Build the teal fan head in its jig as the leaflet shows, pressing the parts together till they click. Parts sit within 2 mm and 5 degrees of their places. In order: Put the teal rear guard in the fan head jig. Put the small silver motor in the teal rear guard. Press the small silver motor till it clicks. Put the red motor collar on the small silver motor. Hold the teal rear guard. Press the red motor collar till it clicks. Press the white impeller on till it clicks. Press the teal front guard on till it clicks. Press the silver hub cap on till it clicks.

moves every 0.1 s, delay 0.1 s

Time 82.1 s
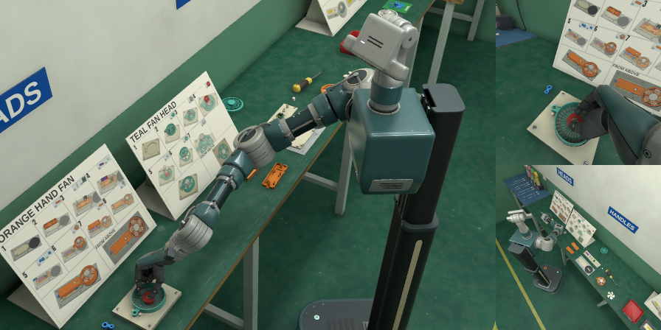C541 R435823494485589458406500534005t515533624i515561625m506544575r490540566l479539560e507767577

R503500500
R503495500
R502489500e496493502
R501481500t500501499e492486503
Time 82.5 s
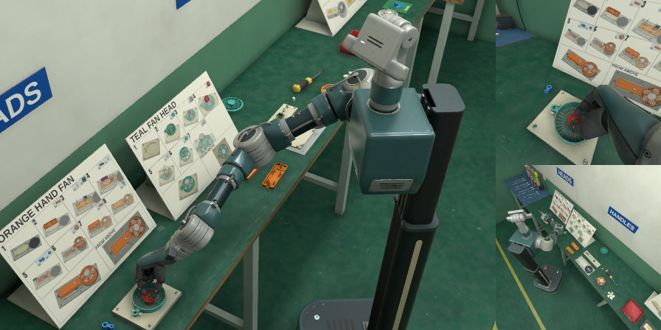C541 R435822494485589458406500534007t513530625i516560625m506544574r490540566l479539560e507767578

R501478500501500500500t502503499e492485503
R501482500t502503499
R501487500
hold
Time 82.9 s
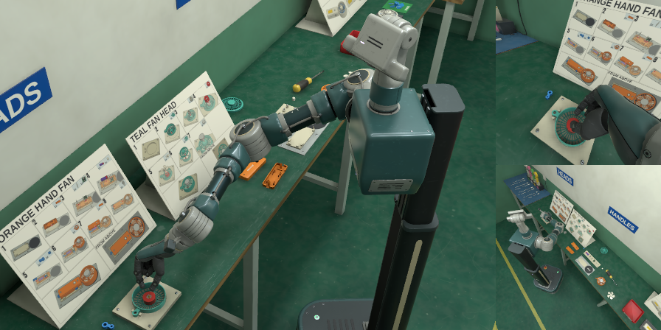C541 R435814494485590459406500535004t514533624i516560625m506544574r490540566l479539560e505762579

hold
hold
Ri500501500
Rt500494502i499509502
Rt500479503i499525503
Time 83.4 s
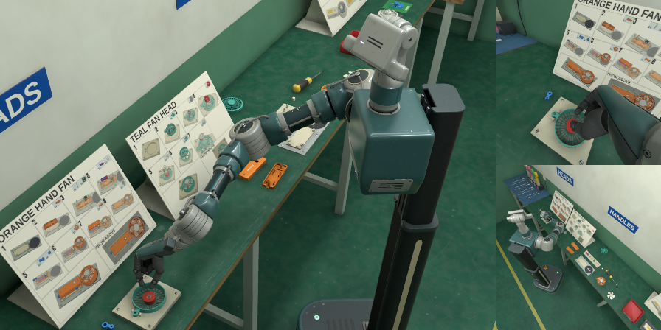C541 R435813494485590459406500535007t514532625i515563626m506544575r490540566l479539560e504762580

Rt500465501i499537500
Rt501464497i501534496
Rt501476496
hold
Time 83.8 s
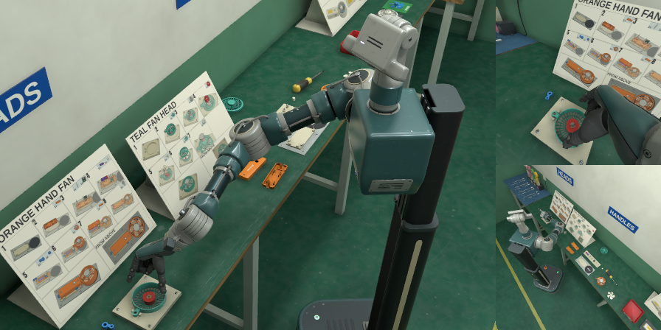C541 R435814494485590459406500535063t515495625i515601625m506544574r490540566l479539560e504762580

Ri500502499
hold
R501497500t500507501i500497501
R502489501t500513501i500491501
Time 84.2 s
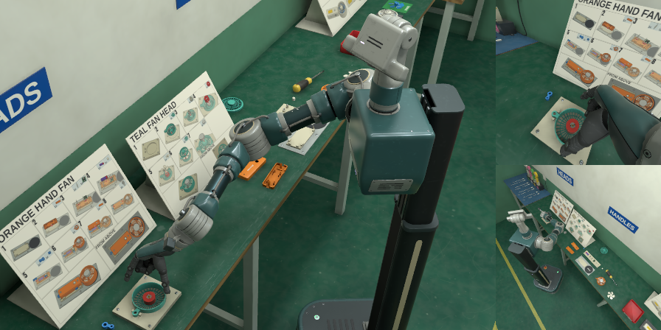C541 R435813494485590459406500534069t515490624i515605624m506544574r490540566l479539560e504762580

R504481505500501500500t500514499i500486501
R510476518500503500500t500511494i500486495
R516477531500504500500t500511488i500487488e496494536
R521482544500506500500t500511485i500488484e499497547
